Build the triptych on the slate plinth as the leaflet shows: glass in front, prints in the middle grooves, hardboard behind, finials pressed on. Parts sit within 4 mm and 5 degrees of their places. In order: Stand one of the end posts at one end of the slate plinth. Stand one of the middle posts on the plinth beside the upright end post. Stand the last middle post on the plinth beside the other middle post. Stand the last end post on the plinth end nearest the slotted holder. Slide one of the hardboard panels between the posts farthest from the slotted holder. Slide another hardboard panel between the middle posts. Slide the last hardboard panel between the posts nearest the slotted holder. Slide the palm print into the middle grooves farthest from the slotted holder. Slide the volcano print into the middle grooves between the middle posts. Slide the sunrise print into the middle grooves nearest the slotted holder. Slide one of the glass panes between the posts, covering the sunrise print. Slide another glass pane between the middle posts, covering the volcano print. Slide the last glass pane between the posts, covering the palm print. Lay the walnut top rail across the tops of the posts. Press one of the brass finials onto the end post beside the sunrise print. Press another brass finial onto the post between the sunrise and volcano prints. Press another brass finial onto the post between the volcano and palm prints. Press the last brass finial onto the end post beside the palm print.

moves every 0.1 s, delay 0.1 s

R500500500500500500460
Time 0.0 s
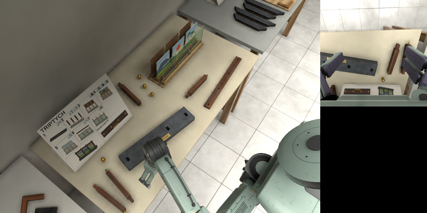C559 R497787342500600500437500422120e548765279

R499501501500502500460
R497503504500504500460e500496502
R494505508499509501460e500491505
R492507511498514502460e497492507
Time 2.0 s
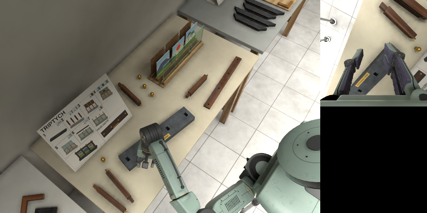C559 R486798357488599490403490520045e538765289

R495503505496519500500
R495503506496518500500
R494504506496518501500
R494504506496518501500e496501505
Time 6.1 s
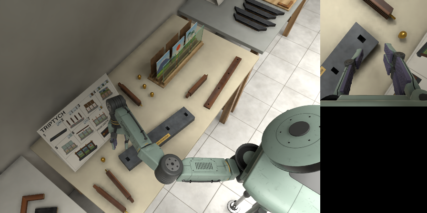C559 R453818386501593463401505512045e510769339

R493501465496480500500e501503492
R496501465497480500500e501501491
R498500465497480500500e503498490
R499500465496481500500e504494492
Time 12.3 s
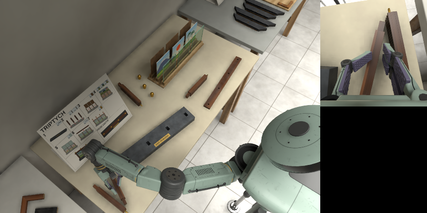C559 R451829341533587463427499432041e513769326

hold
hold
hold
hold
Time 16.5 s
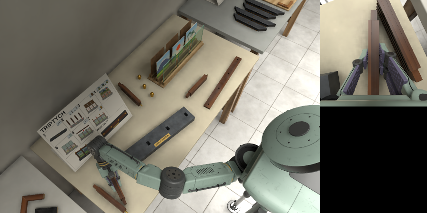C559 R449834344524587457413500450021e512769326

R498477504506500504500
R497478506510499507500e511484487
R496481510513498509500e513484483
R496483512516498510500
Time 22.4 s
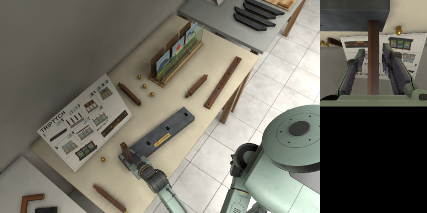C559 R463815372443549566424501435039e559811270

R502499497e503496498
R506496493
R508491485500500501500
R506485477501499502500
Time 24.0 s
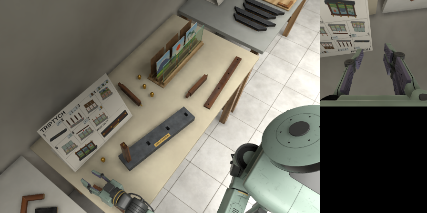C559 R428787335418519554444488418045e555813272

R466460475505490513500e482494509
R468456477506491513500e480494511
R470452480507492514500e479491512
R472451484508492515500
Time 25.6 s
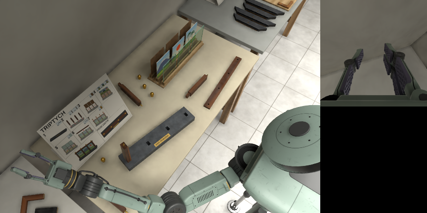C559 R393710327425435511474513404045e512803315

R495480516515497509500
R496488513512498506500
R497494508508498503500
hold
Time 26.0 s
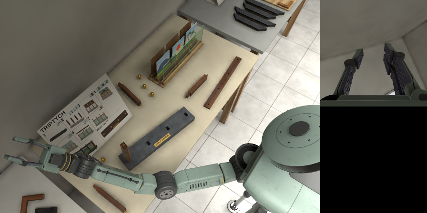C559 R390703334433426496474528408045e506800334

hold
hold
hold
hold
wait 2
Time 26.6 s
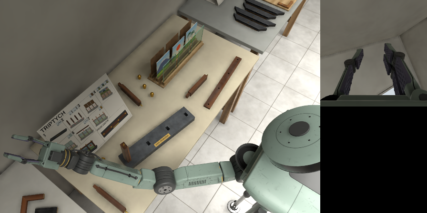C559 R390702334433426493475531408045e505799338

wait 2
R500499499503501501500
R500499496506502501500
R500498493511503500500
R500498491515504500500
R499498491518505500500
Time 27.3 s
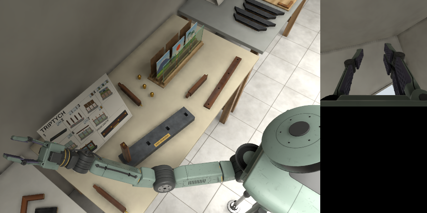C559 R390701333434426488473539412045e505799340

R499498489519505500500
R499498489519505501500
R499498489519505501500
R499498489520506500500
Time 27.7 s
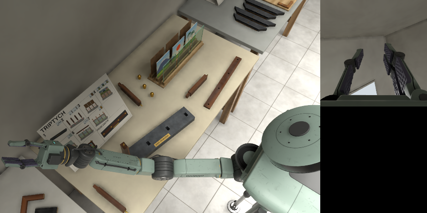C559 R390701329433431475466559427045e504796351

R499498489520506500500
R499497489520505500500
R499498489520505500500
R498502491519505499500
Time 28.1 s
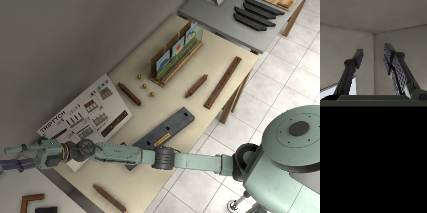C559 R389700324430439462461576449045e505789360

R497507493519505498500
R496513495518505496500
R495519498518506495500e506488521
R494524499518506494500
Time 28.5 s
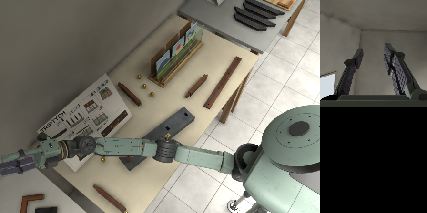C559 R388702321426452453460588473045e507782367

R493525500518506493500
R494525500518506493500
R495524500518506493500
R494526500518506493500
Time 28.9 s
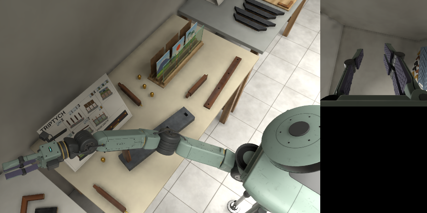C559 R386712321418471450467594500045e509777374

R493526500518506493500
R494526500518506493500
R496526500518506493500
R499530499518506492500
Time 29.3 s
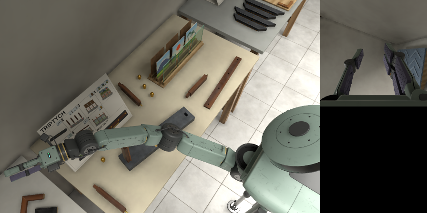C559 R383722321412491453476594526045e511772376

R503534497517507491500
R507539496515507490500
R509542496515507489500
R510544497515508489500
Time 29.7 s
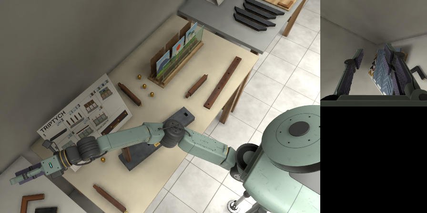C559 R384736320408512462491587549045e513768379

R510544496516508489500
R510543496515508489500
R510542496515507489500
R512543496515507489500
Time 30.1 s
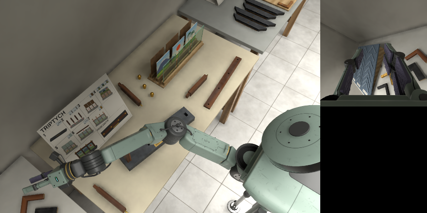C559 R388754318408532477509574567045e515765380

R513542497515508489500
R519544498515508490500e495506493
R525544500516509491500e496508498
R531546503516509493500
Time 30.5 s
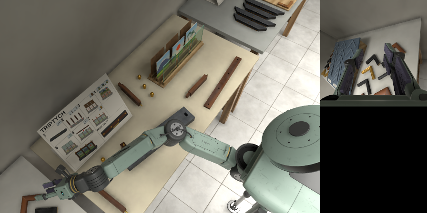C559 R394771317412548495527556578045e514765377

R534544504516509494500e499505503
R536546504515509493500e496511500
R536545504515509493500e495510496
R536545504516510493500
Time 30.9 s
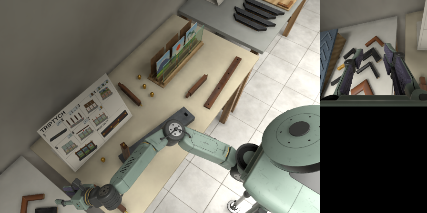C559 R407790319418554517541535584045e513768378

R537544504516510494500
R535543504515509494500
R534541503514508494500
R527533503511507494500
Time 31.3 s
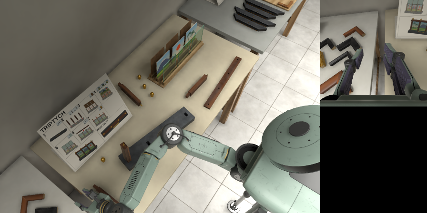C559 R422807320425554539553513584045e511770375

R518522501507505496500
R509511501504503498500
hold
hold
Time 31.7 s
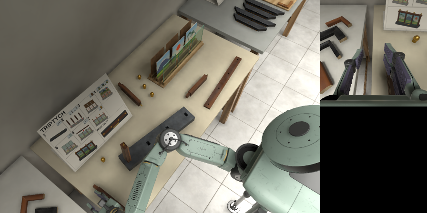C559 R430817321431552550560501580045e510773372

hold
R507502501499500499500
R516505503
R529507506500500499500
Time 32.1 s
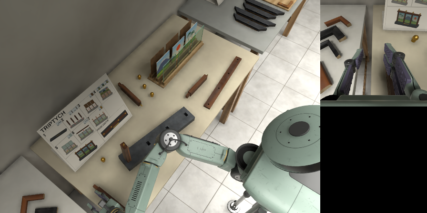C559 R431818321432553551560500580045e510773372

R537509508
R533508507500500499500
R523506505
R512503502
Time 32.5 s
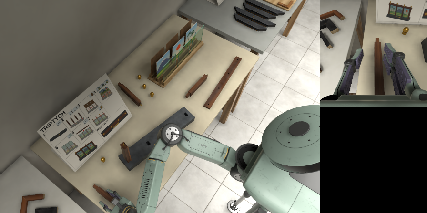C559 R444821324432553550559500581045e512772378

R505501501
hold
hold
R499505501
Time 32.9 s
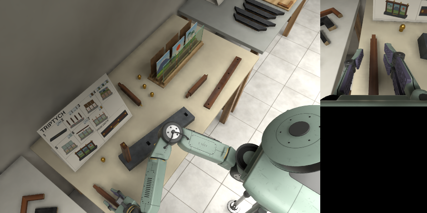C559 R447821324432554550560500580045e512772379

R498511502
R496518503
R495521503
R496521503
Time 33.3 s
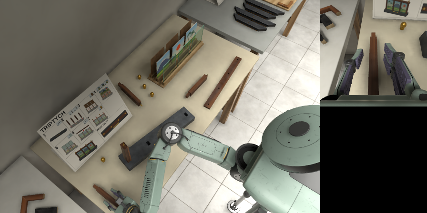C559 R446825325432554550560500580045e512774379

R497519503500500500485
R497513502
R498508501
R499503500
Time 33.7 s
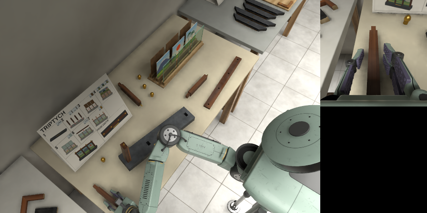C559 R445833326432554551560500580039e511778379

R500501500
hold
R500500501500500500480
hold
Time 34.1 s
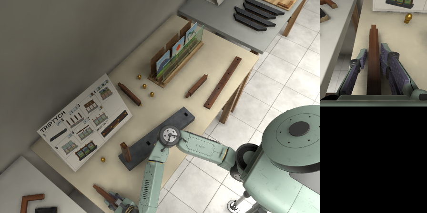C559 R444834326432554550560500580030e510779379

R500500500
hold
hold
hold
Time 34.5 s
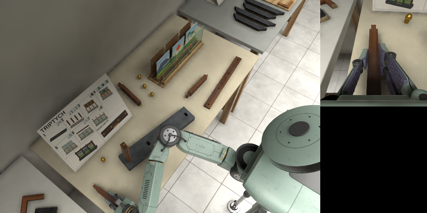C559 R444834326432554551560500580021e510779379

hold
hold
R500494500
R501488500501500500500
R504481502502498498500
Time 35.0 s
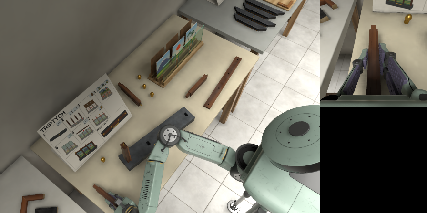C559 R444832326432554551560500580021e511778380

R507479505504494496500
R510482509507490493500
R512487511509488491500
R514490511510487490500
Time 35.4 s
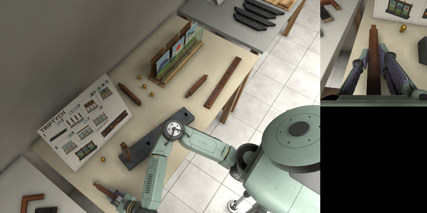C559 R448825329431555548551490585021e514772383

R515491511511486490500e516479517
R515491512511486491500e516485519
R515491513511486490500e514496523
R514491512510486490500e514499524
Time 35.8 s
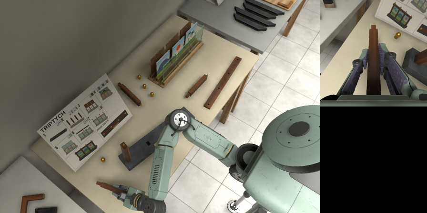C559 R454821334430557542531471591021e520765391

R514491512510486490500e516494521
R515491512511486490500e515500522
R515491512511486490500e514503522
R514491512510486490500e516498520
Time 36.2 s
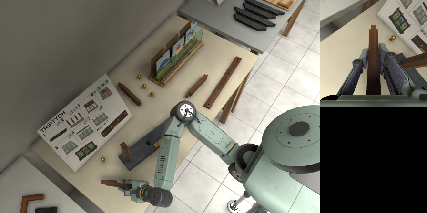C559 R460818338430562537507455589021e526764400

R514491512510486490500e516500519
R514490512511486490500e514506520
R514491513511486490500e515504518
R513490513511486490500
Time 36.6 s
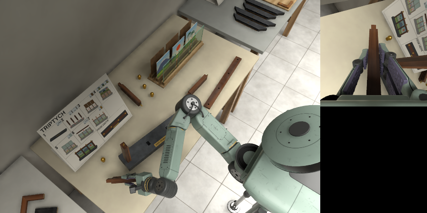C559 R466814343432566532482443580021e532765409

R514490513510486490500
R513490513510486490500
R513491513510486490500e515502514
R513491513511486490500e510511514
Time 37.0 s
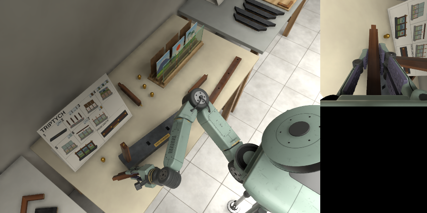C559 R471810349436571529459436565021e540763415

R513491514511486490500e512508513
R512491515511486490500e516499511
R512490515511486490500e517495510
R512491516511486490500
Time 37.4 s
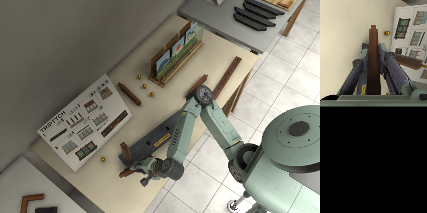C559 R476806354440575527438435545021e546765421

R512492517510486490500
R511492517510486490500
R510492517511486490500
R509492517511486490500
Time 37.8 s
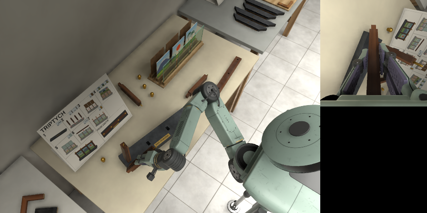C559 R481803361445579527423440521021e553764425

R509493518511486490500
R509494519511486490500
R508495519511486490500
R507496520510486490500
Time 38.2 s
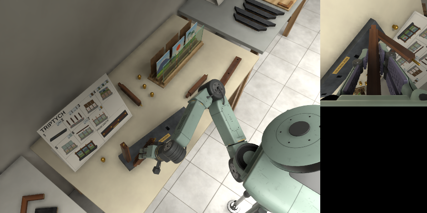C559 R485800369451582529413450496021e560763428

R506497520510486490500
R506497521511486490500
R505498521511486490500
R504499521511486490500
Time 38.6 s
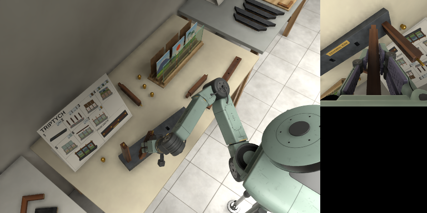C559 R487799377457584532411465472021e565763430

R503500521511486490500e513495502
R503501521511486490500e513494501
R503501521511486490500
R502502520510487491500
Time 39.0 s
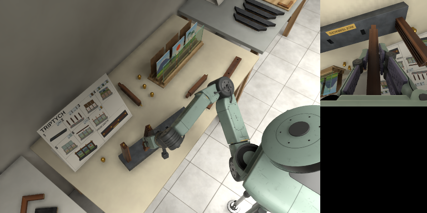C559 R489799386462585537415483450021e570761431

R502503519509488491500
R502507514507491494500
R501509508504494496500
R500508503
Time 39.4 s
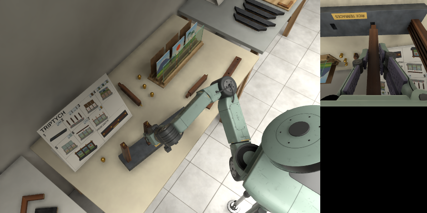C559 R490801392465584541423499437021e573762432

R500505501
R500503500
hold
hold
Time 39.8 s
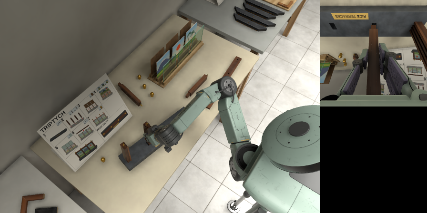C559 R489803393465585541423500436021e573763432

R500500500
hold
R499502500
R498504501500499500500
R499505501
R500505500
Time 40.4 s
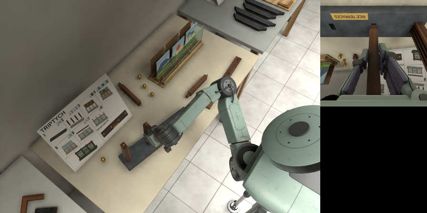C559 R489804393465585541424500435021e573763432

R500505500
R500505500
R500506500
R500506500
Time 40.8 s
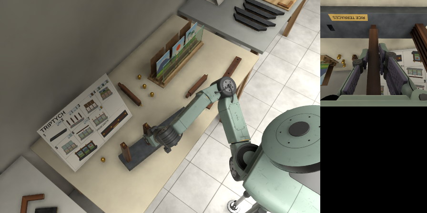C559 R489806393465584541424500435021e573764433

R500506500
R500505500
R500505500
R500506500
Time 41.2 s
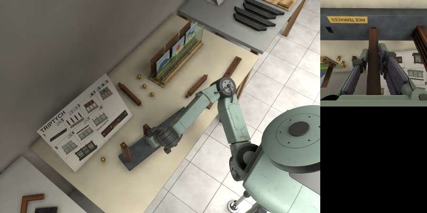C559 R489809393465584540424500435021e573765433

R500506500
R500506500
R501505500
R501505499
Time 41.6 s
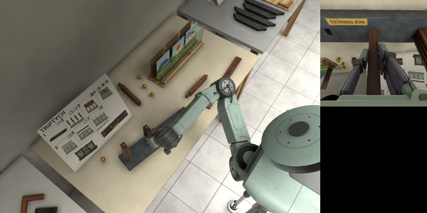C559 R489811393465585540424500435021e573766433

hold
R500501500
hold
hold
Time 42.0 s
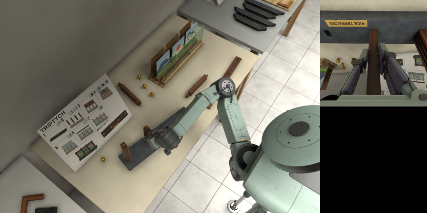C559 R489812393465584541424500435021e573766434

R500501500500500500518
hold
hold
hold
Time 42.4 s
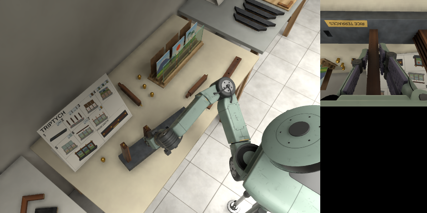C559 R489812393465584541424500435025e573766434

R500500500
hold
R502498498
R505495494
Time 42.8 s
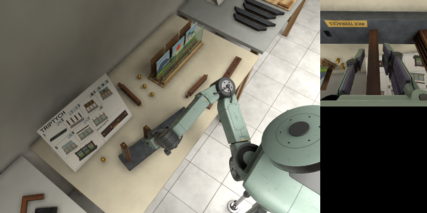C559 R489812393465584541424500435039e573766434

R512490487
R519486480
R526487476501500501506e500490496
R532493475502500501500
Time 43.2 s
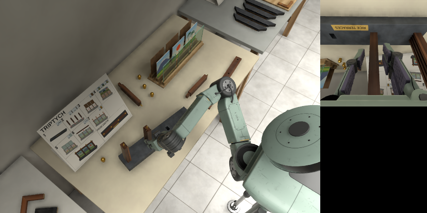C559 R494809388465584540424499435039e573763432

R530499478502499501500
R524502483502499501500
R514502491
hold
